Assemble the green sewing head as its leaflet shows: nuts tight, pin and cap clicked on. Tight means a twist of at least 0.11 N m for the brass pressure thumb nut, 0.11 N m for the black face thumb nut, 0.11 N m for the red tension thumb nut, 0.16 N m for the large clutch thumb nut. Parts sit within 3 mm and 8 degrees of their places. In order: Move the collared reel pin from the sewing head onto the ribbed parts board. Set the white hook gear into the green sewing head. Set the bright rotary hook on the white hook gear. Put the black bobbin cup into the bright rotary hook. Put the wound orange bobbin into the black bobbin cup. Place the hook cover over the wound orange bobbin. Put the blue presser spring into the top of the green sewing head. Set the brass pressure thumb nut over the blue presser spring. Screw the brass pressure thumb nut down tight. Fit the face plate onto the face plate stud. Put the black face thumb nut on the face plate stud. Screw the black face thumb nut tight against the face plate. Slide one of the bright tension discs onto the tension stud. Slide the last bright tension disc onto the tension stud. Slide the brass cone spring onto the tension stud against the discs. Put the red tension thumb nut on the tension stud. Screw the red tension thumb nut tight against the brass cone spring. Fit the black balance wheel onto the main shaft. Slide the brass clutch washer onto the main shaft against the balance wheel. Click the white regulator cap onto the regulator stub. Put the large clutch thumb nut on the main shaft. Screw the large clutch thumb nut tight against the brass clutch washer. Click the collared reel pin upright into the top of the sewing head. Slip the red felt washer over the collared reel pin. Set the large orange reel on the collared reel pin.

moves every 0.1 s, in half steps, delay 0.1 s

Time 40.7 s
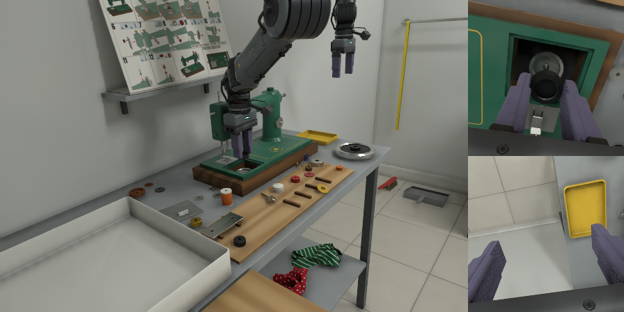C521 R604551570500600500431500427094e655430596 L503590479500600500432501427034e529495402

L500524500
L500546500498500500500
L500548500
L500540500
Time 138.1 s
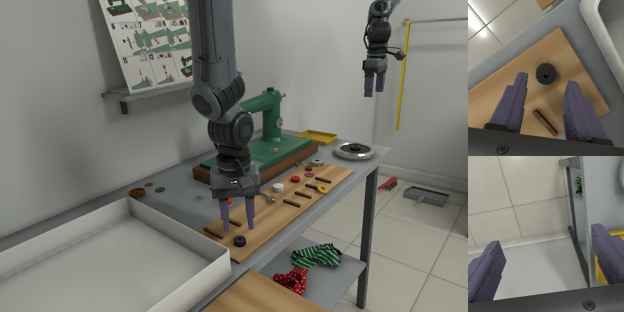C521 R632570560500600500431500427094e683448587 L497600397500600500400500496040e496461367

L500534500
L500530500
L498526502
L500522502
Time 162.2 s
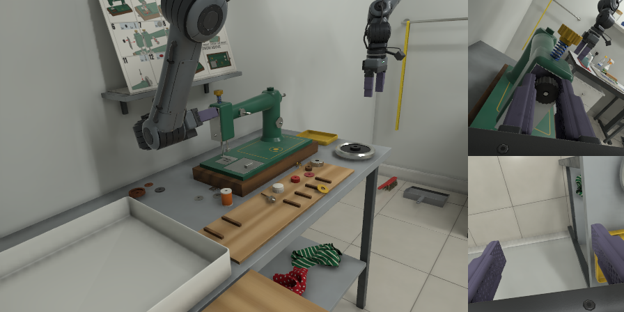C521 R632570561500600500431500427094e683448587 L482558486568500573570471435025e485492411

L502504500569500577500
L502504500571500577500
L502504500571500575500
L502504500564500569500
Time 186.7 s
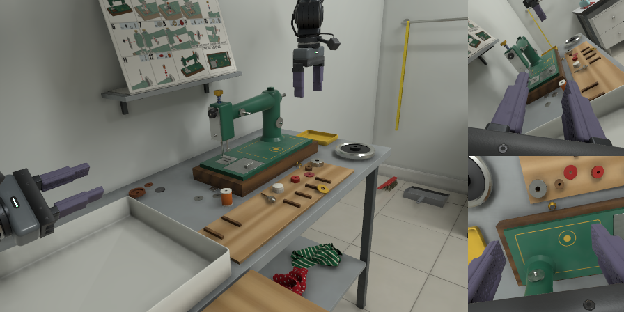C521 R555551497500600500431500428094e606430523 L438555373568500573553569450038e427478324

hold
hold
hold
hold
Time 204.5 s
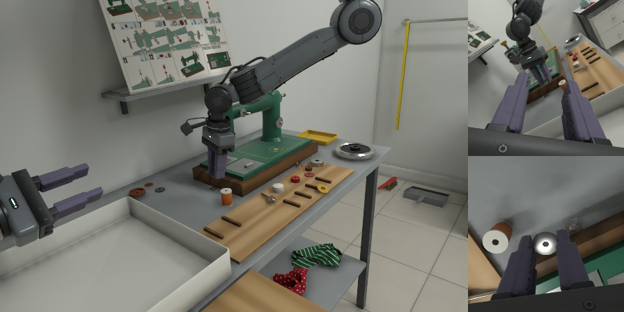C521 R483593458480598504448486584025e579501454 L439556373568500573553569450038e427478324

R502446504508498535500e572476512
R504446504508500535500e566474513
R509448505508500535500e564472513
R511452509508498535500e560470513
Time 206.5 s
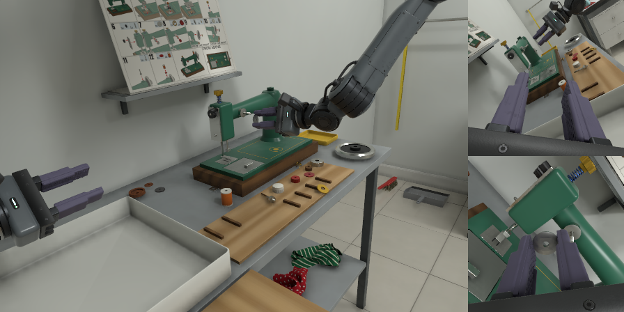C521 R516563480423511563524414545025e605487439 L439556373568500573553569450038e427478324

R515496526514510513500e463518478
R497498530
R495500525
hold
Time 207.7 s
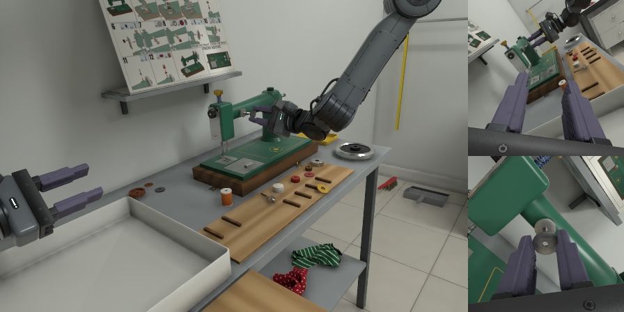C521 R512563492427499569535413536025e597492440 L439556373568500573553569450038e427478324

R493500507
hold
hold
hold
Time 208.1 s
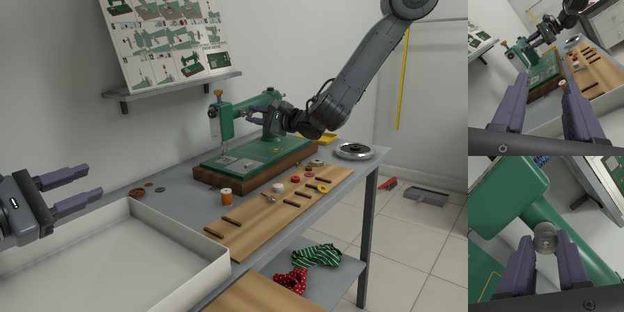C521 R510563494427500568534413536025e596493441 L439556373568500573553569450038e427478324

R498498502493494493500
R497498506488488485500
R495498509488488487500
R491498509493494493500
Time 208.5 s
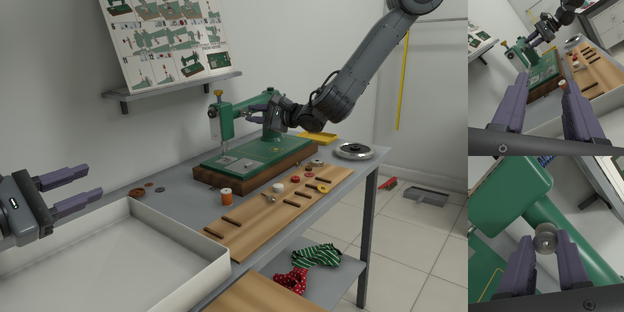C521 R509563495423510563525414544025e603489447 L439556373568500573553569450038e427478324

R489498511500500498500
R487498514505504506500
R487500514512510513500
R487500514514512515500
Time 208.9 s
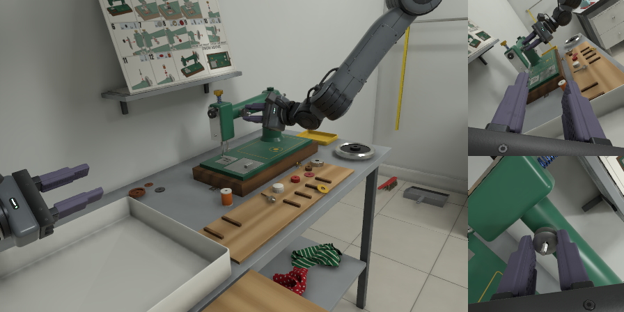C521 R507563497425505566529413541025e599492446 L439556373568500573553569450038e427478324

R491500507509508509500
hold
hold
hold
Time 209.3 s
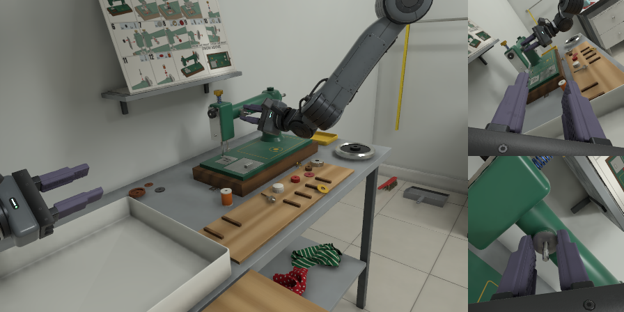C521 R506563498427500568534413536025e594494443 L439556373568500573553569450038e427478324

hold
R498500500500500500515
hold
hold
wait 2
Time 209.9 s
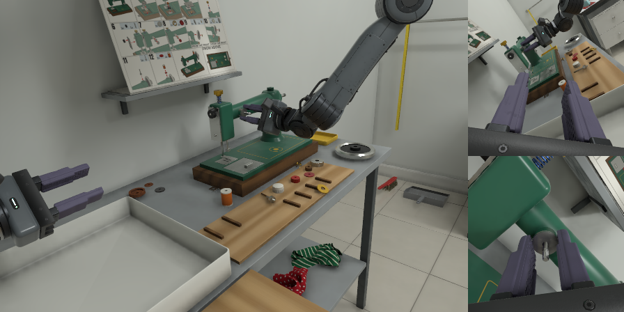C521 R506563498427500568534413536033e594494443 L439556373568500573553569450038e427478324

hold
R506500497
R522500479e511494495
R540502463500500500495e521488486
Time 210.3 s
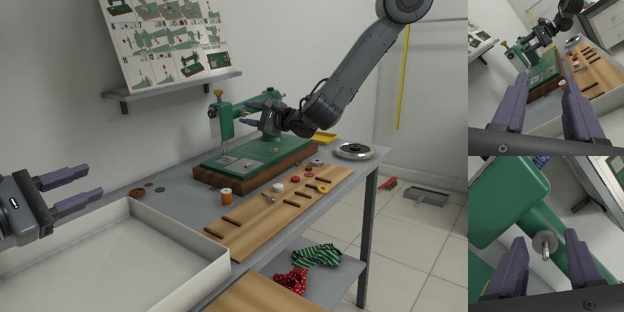C521 R508562497427499568534413536040e595493443 L439556373568500573553569450038e427478324

R548504462501500492500e529482487
R543502473504500481500
R533504488505498473495
R526506495506498467495
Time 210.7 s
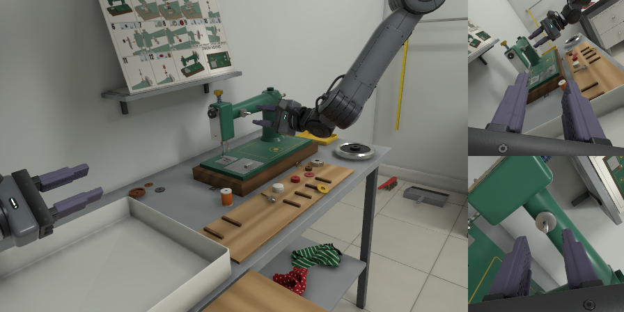C521 R517563490427507568523409534031e603489442 L439556373568500573553569450038e427478324

R524506497506496465500
R526506497506496465500
R526506497506494465500
R526506497506492465500
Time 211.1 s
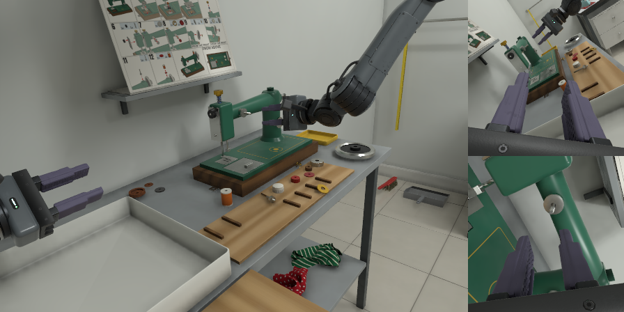C521 R522565490429524566496405530030e612483448 L439556373568500573553569450038e427478324

R526506497504492465500
R526506497504492467500
R526506497504490467500
R526508497504488465500
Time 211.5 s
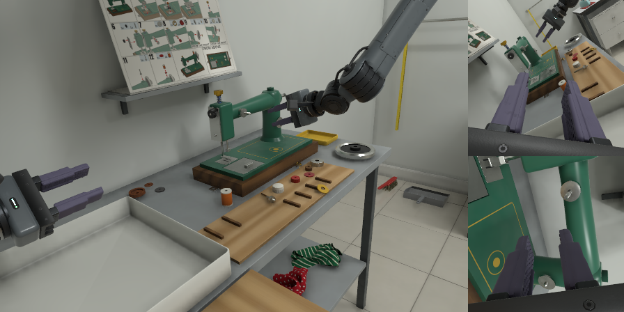C521 R528566489433540563469408525030e618477454 L439556373568500573553569450038e427478324

R524508499504486465500
R522510499504486467500
R522512499505486469500e512482537
R522512501503484470500e511482541
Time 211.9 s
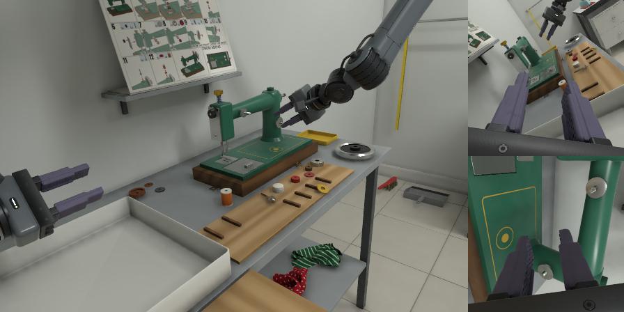C521 R534568489439554557445419518030e622473461 L439556373568500573553569450038e427478324

R521512504502482468500
R521514504500482468500
R516516502501482470500
R515516504501482470500
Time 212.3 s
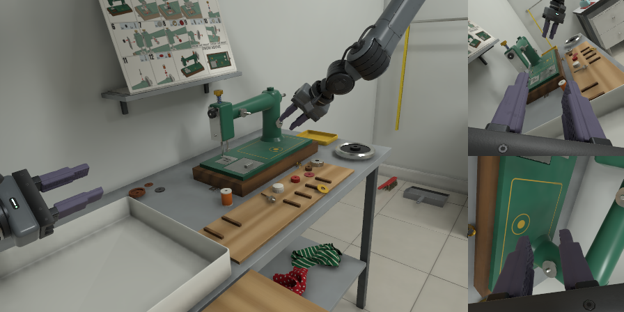C521 R538571490446568550425435507030e624469469 L439556373568500573553569450038e427478324

R515516504499480470500
R515516506499478472500
R513518507499478472500
R511520507497476472500
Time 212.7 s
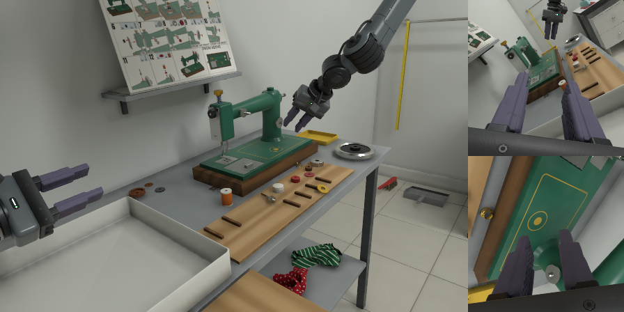C521 R541575491455579542412453494030e624466476 L439556373568500573553569450038e427478324

R511520507497476474500
R511520509497476474500
R511522507495476474500
R509522511495474474500
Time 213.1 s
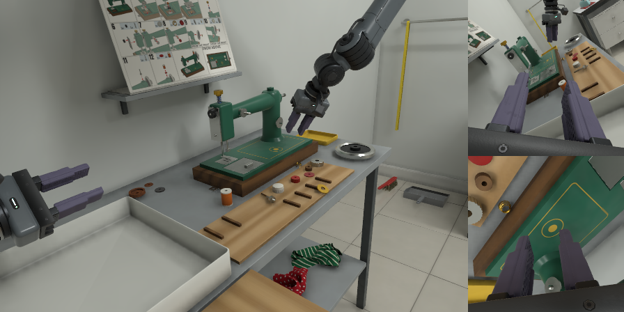C521 R544580492465588532407471478030e622465484 L439556373568500573553569450038e427478324

R509522511493474475500
R509522509491474477500
R509522509491474477500
R509522511491474477500
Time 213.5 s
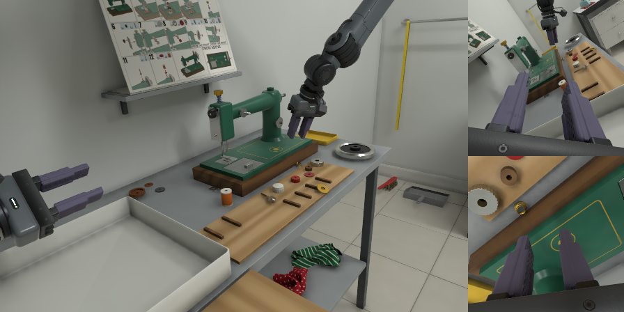C521 R546585495477595521409487460030e618465491 L439556373568500573553569450038e427478324

R507522511492472479500
R509522509490472481500
R511520507488472481500
R509518507488472481500
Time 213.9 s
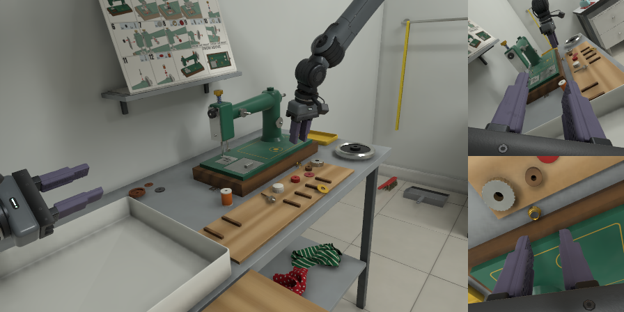C521 R548590497488599510419496442030e614468495 L439556373568500573553569450038e427478324

R507514505486472481500
R506516501486472483500
R507534505491482489500
R505550507495494494500
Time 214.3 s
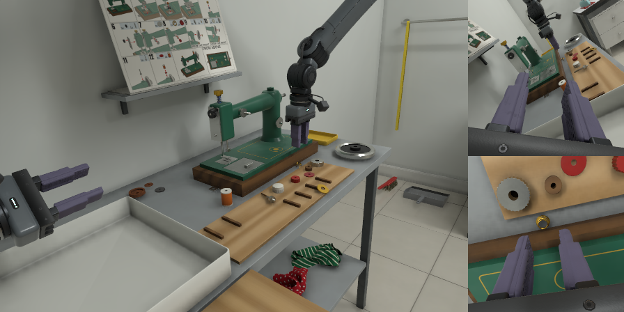C521 R549595498499600500431499428030e607473497 L439556373568500573553569450038e427478324

R502534504
R500510502
hold
R500500500
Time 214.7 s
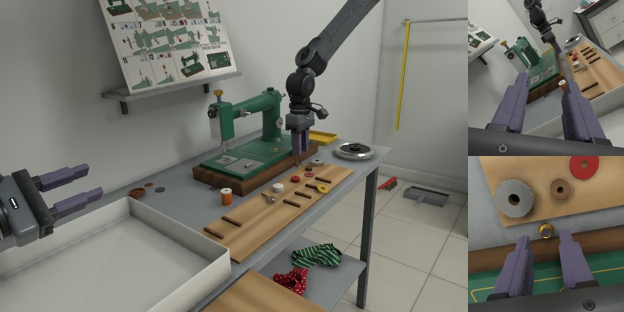C521 R550599499500600500431499427030e605475496 L439556373568500573553569450038e427478324

R500502500
R500512500500498500500
R500524502
R500532500
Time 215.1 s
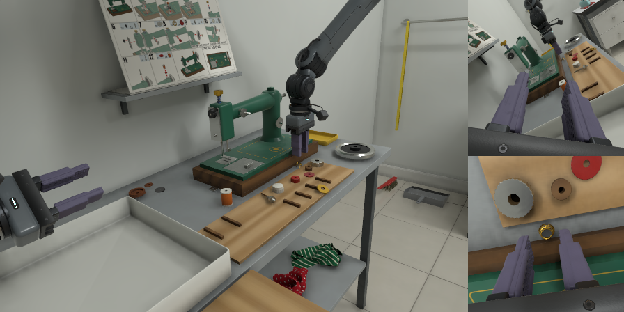C521 R550602499500600500432500427030e604477495 L439556373568500573553569450038e427478324

R500534500502500500500
R498530502
R496524502e482512500
R498516502e486508504
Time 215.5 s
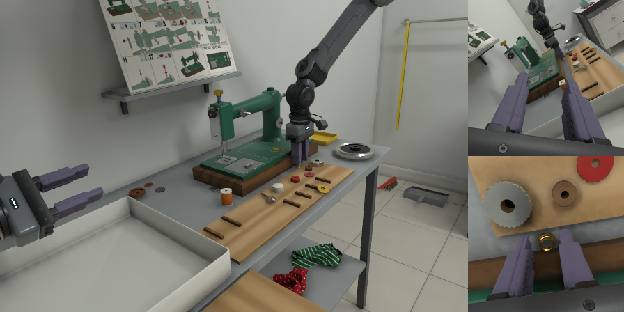C521 R549608499500600500432500427030e601480493 L439556373568500573553569450038e427478324

R498510502
R500510500
R500510500
R500508500
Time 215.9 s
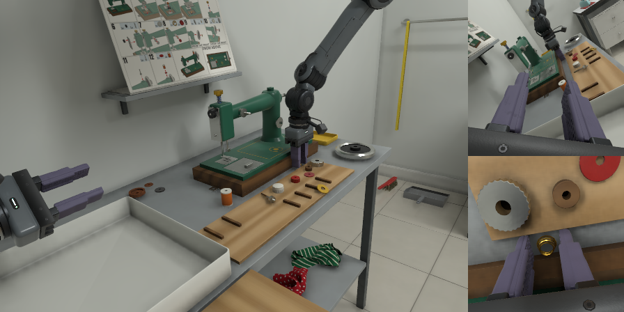C521 R549611499500600500432500427030e599482493 L439556373568500573553569450038e427478324

R500506500
R500504500
hold
R500502500500500500497
R500502500500500500496
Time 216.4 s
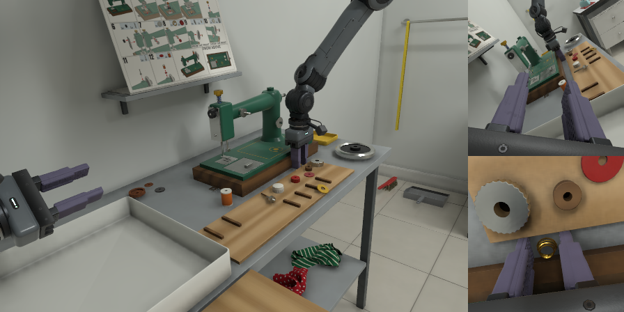C521 R549612499500600500432500427030e598483493 L439556373568500573553569450038e427478324

hold
R500502500500500500497
hold
R500502500500500500497
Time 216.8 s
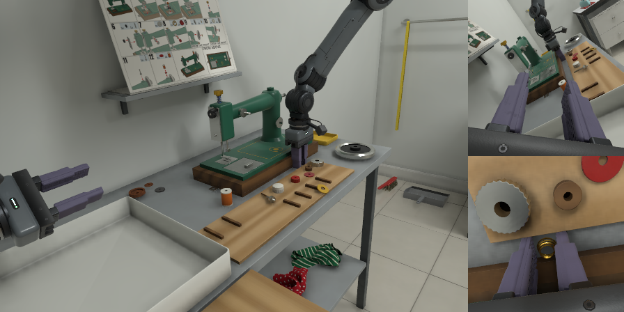C521 R549612500500600500432500427023e598483493 L439556373568500573553569450038e427478324

hold
R500502500500500500497
hold
hold
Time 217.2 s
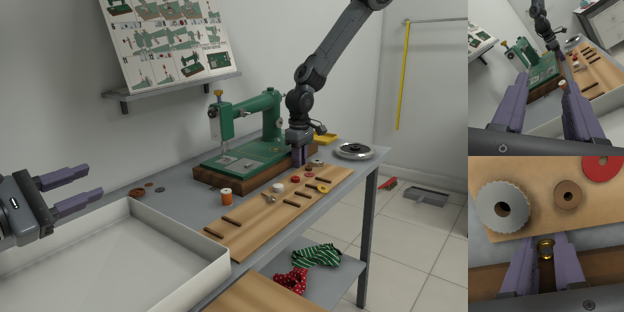C521 R549612500500600500432500427021e598483493 L439556373568500573553569450038e427478324

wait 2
R500498498
R500492498
R500488500
R502484500
R506480497
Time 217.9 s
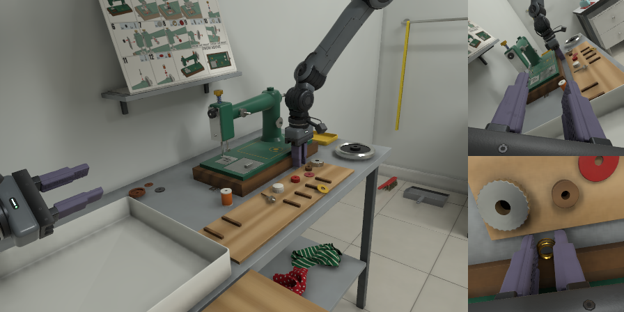C521 R549610499500600500432500427020e599482493 L439556373568500573553569450038e427478324

R507474493
R505460491
R503448492500498500500
R494452485500492500500
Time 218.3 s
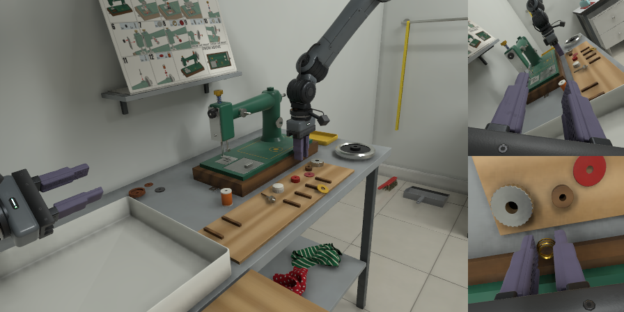C521 R550602498500600500432500427020e603478495 L439556373568500573553569450038e427478324

R485464472500484500500
R473476459500474500500
R467484453500468500500
R460488452500466500500
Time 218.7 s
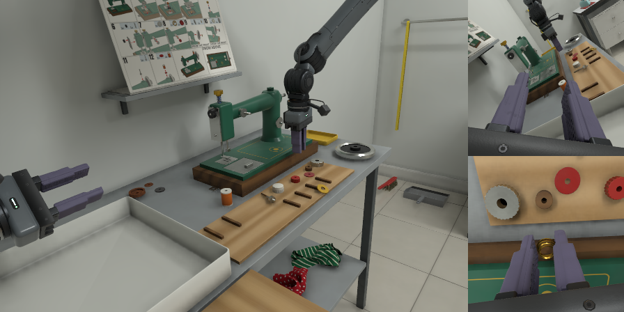C521 R545595489500600500447500415020e605475496 L439556373568500573553569450038e427478324

R460488450500464500500
R462488448500464500500
R462488448500464500500
R462490448500464500500
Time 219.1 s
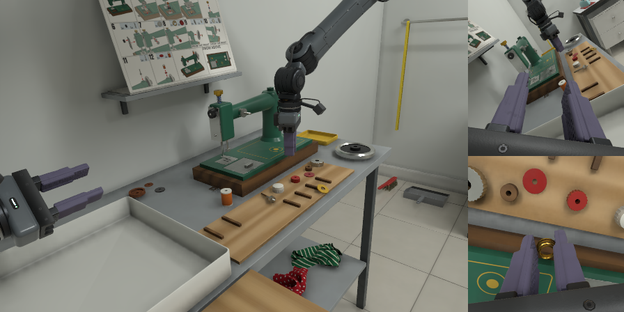C521 R538592480500600500469500405020e603478496 L439556373568500573553569450038e427478324

R462488450500466500500
R463488454500466500500
R463490460500464500500e468520502
R464492470500464500500e466518506
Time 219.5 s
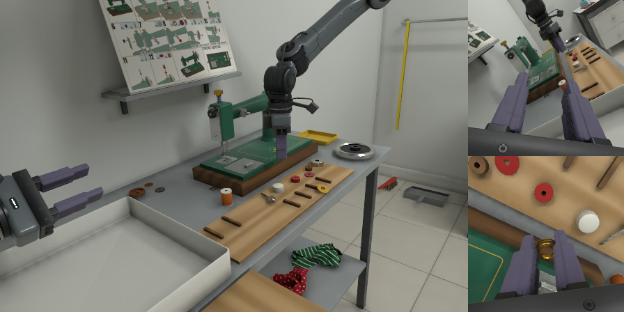C521 R528589468500600500500500400020e596483494 L439556373568500573553569450038e427478324

R464492482500466500500
R459494497498466500500
R453496509498464498500
R449496526500464500500
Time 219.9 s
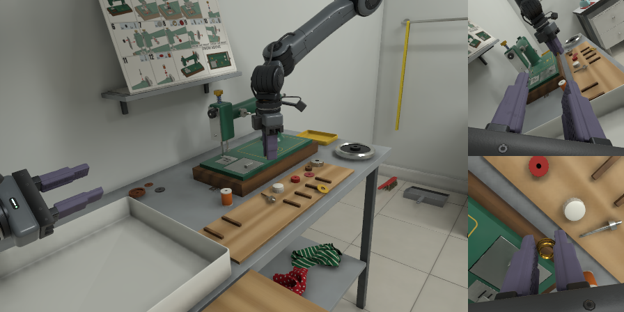C521 R519588466500600500527500404020e587487495 L439556373568500573553569450038e427478324

R452498536500466500500
R460502537500466500500
R465506532500470500500
R475518525500482500500
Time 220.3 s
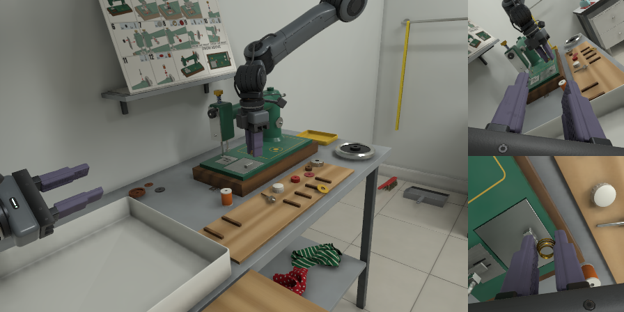C521 R509588474500600500550500414020e578488499 L439556373568500573553569450038e427478324

R484528516500492500500
R493520505
R498506502
hold
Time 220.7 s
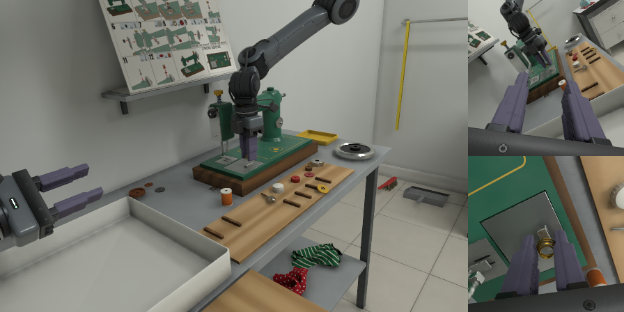C521 R507592476500600500553500416020e575489499 L439556373568500573553569450038e427478324

hold
R502514500
R502524500500500500508
R502518500
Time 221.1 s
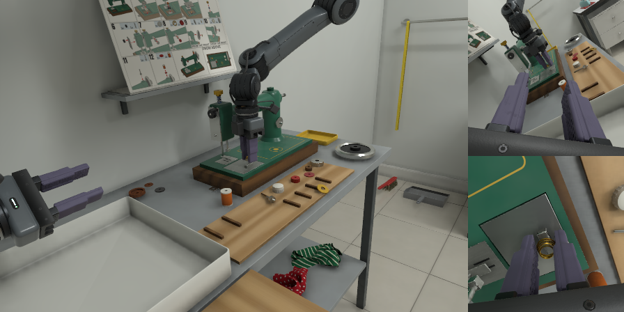C521 R508595476500600500553500415020e575490499 L439556373568500573553569450038e427478324

hold
hold
hold
hold
